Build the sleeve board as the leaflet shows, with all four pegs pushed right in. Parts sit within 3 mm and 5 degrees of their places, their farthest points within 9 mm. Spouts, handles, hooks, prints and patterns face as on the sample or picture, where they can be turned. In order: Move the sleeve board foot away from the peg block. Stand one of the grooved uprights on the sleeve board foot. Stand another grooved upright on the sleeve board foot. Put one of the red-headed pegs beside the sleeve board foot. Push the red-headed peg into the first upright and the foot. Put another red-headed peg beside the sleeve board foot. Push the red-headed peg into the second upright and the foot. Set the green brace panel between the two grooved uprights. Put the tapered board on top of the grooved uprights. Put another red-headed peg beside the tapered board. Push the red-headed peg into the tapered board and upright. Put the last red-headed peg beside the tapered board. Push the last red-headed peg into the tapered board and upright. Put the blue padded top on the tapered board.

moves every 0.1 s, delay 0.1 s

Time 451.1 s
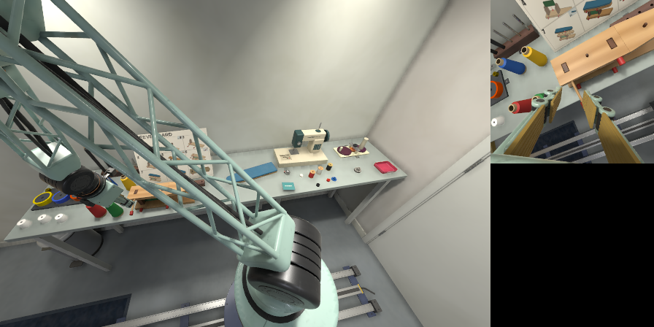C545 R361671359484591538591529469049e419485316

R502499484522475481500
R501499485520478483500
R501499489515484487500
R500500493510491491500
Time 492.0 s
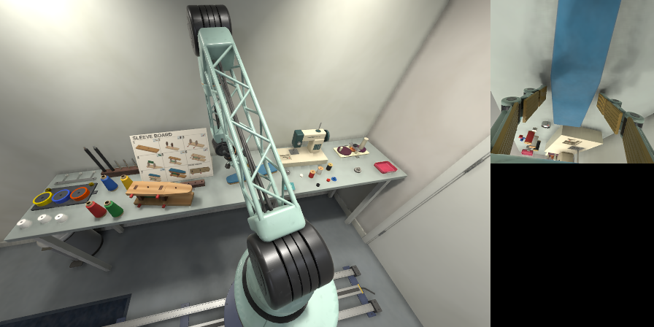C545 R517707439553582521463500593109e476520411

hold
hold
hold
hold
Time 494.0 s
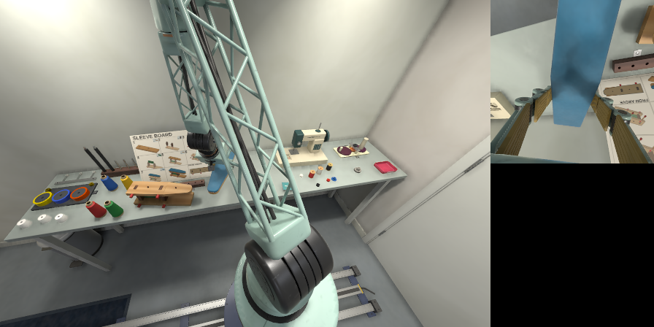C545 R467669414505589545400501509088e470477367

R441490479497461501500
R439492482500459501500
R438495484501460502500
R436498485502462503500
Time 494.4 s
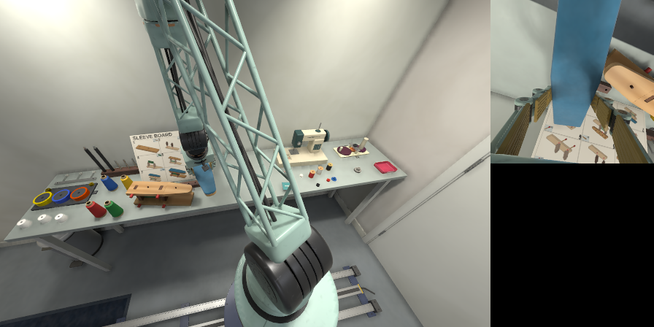C545 R442665404482590540412503453088e468472358

R436500485503464505500
R435501487503467507500
R436503487501469508500
R435505486500471509500
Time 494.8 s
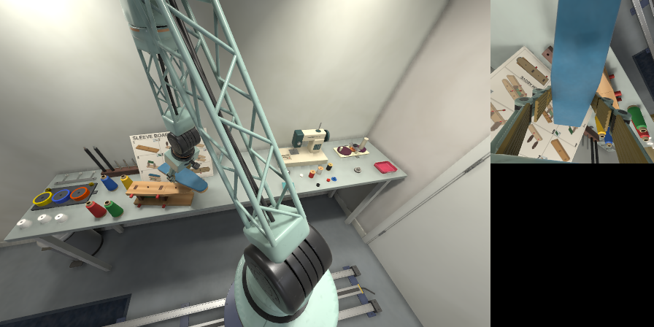C545 R418665398463588531442504419088e462474357

R439507486499473508500
R445509487499473507500
R457512490499476505500
R471516495499483504500
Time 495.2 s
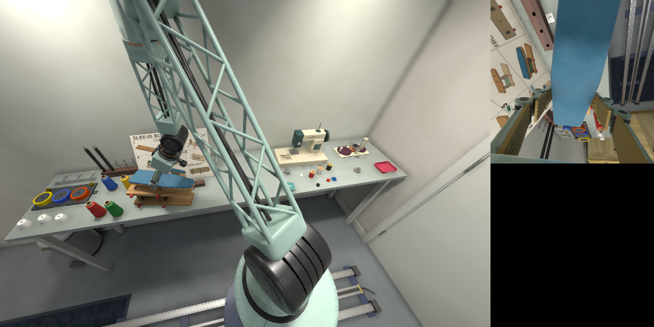C545 R392668391447584511480501402088e454482361

R485516498500491503500
R494512501
R499508502
R500504501500500500500
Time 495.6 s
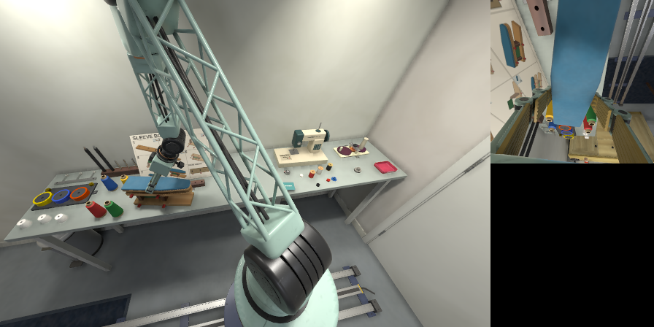C545 R384674389443582502497500400088e449489368

hold
hold
hold
R500500501
R500501501
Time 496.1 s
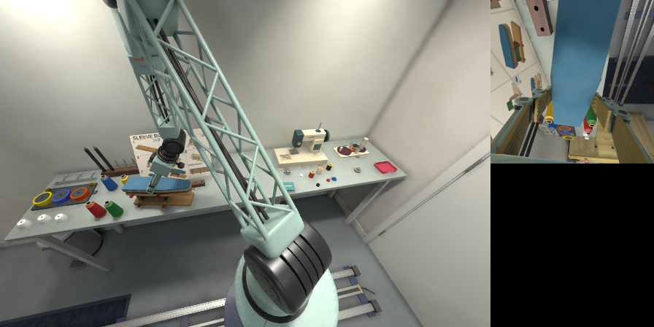C545 R384675390444583502497500400088e449490368

R500503501
R500504500
R500505500
R500505500
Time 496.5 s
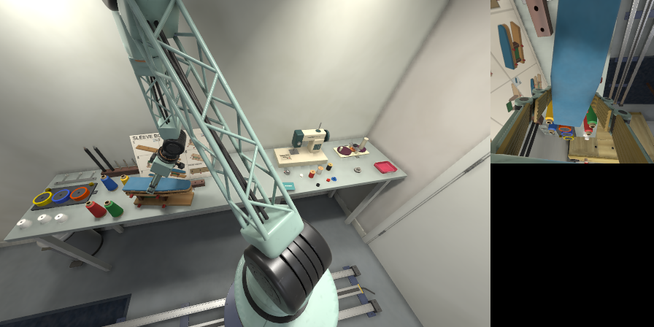C545 R384677390443582502497500400088e448491369

R500504500
R500506500
R500508500
R500511500
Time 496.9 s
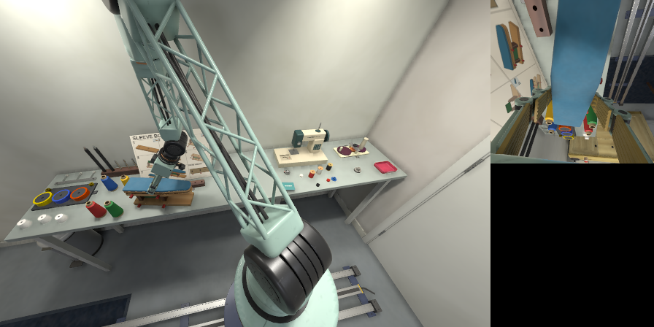C545 R383677390443582502497500400088e447493370

R500500500500500500500
hold
hold
hold
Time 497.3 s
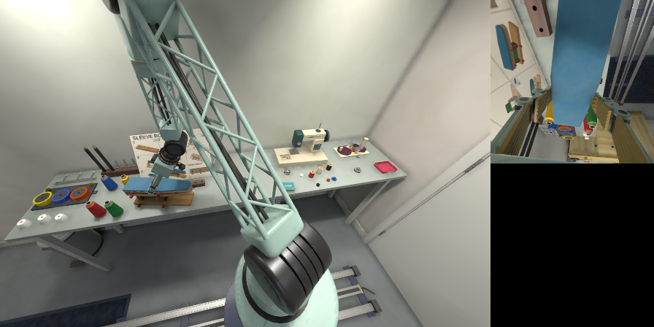C545 R384677390443582502497500400088e448492370

hold
hold
R500500501500500499500
R500501500
R501502499
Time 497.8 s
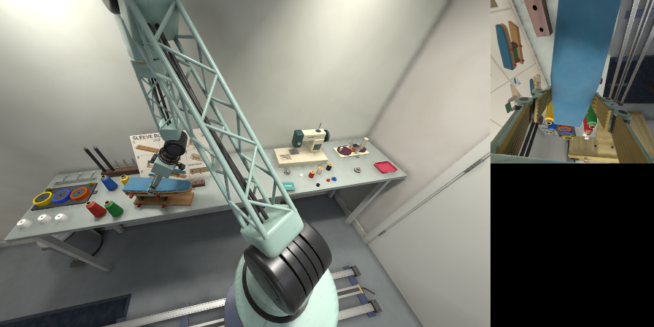C545 R383677390443582501497500400088e448493370

hold
R502503499
R502503501500500498500
R502503502
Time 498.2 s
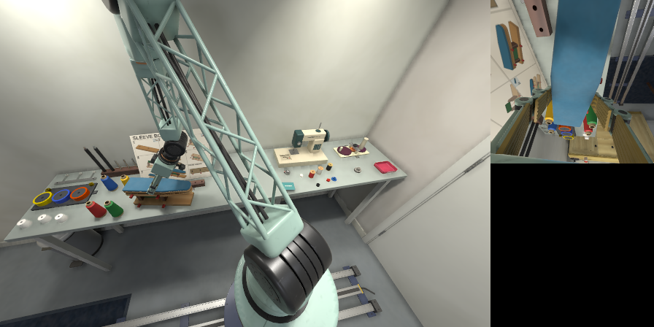C545 R384677390443582502497500400088e448493370

R501503503
hold
R499503502
R498503501
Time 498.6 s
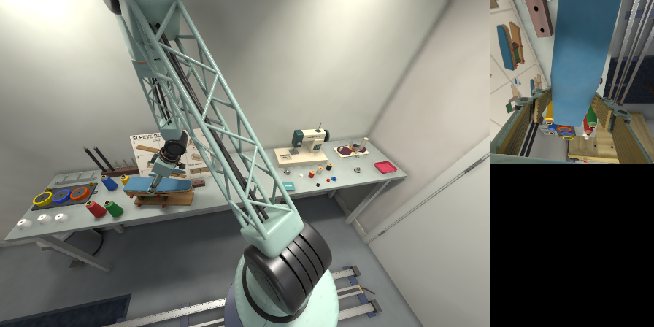C545 R384677390443582501497500400088e448493371

R497503500
R498503499
R499503498
R500503497
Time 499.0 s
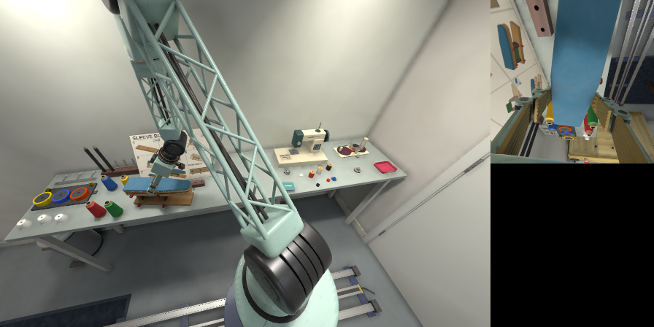C545 R383677390443582502497500400088e448492370

R501503498
R501504499
R501506500
R500507500
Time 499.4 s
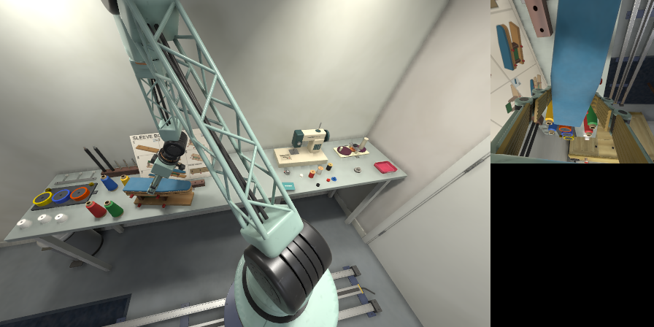C545 R384678390443582502497500400088e447493370

R500509500
R499510500
R500511500
R500511500
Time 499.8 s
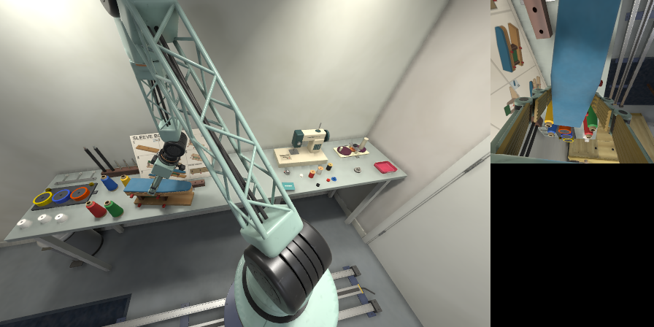C545 R384679390443582502497500400089e447494371

R500500501500500499500
hold
R500500500
R500500499
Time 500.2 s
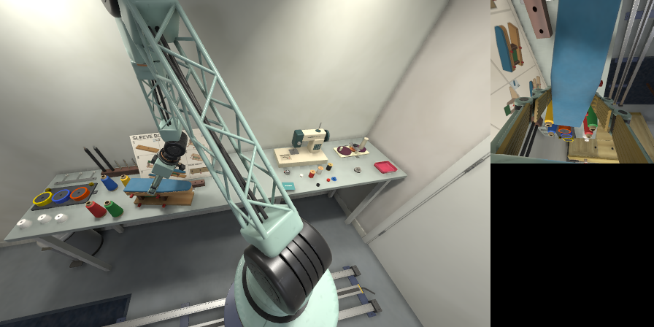C545 R384679390443582501497500400088e447494371

hold
hold
R500500499500500499527
hold
hold
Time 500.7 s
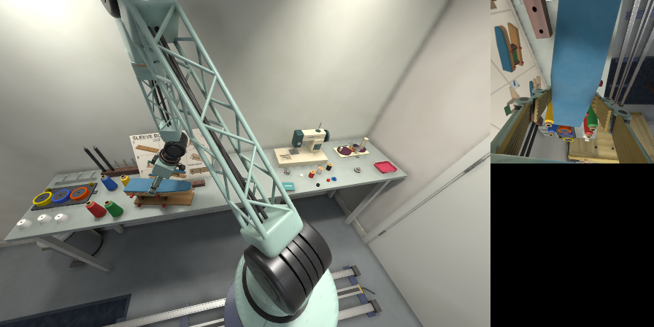C545 R384679390443582502497500400088e447494371

hold
hold
hold
R500499500
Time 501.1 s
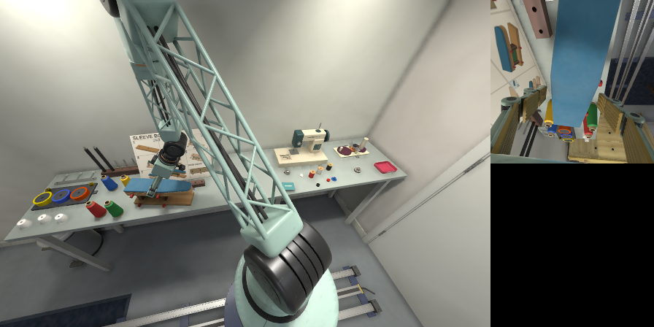C545 R384679390444583502497500400116e447494371

R500492500
R500483498
R503473489
R506469478
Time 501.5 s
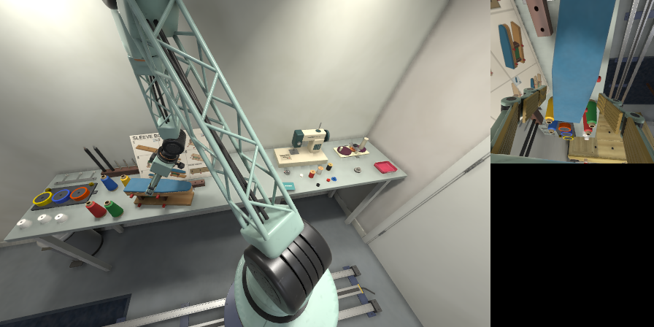C545 R384674389444583502497500400116e448491368

R509471464
R512477453
R514481448
R514482449
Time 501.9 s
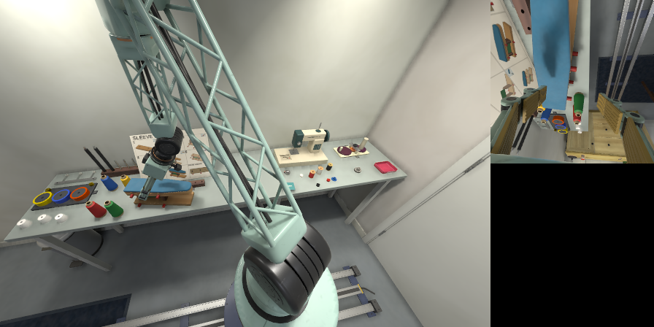C545 R388662373444583503496501400116e453478355

R511486460
R507492474
R503497488
hold
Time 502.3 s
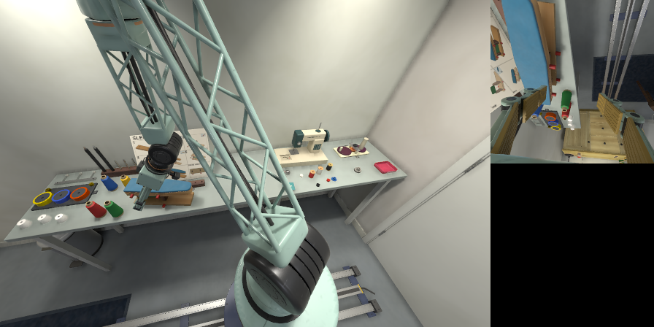C545 R393657358444583504496502400116e455471343

hold
hold
hold
hold
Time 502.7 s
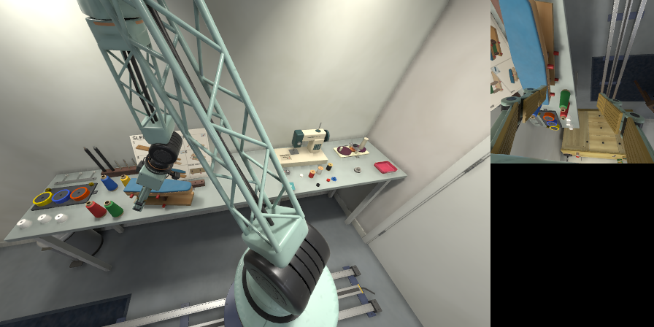C545 R393657357444583502497500400116e455470343

hold
hold
hold
hold
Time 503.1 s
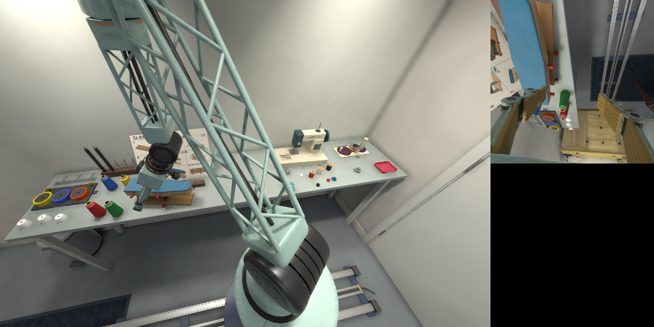C545 R393657357444583502497500400116e455470343

hold
hold
hold
hold
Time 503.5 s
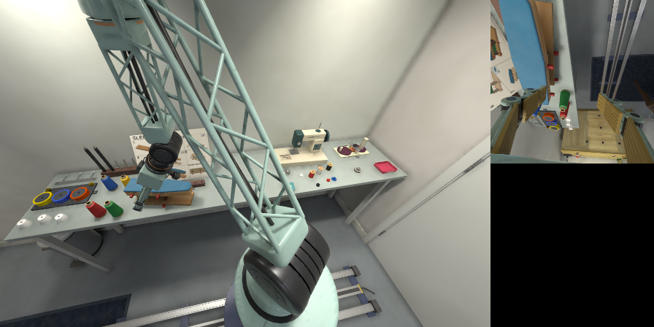C545 R393657357444583502497500400116e455470343

done
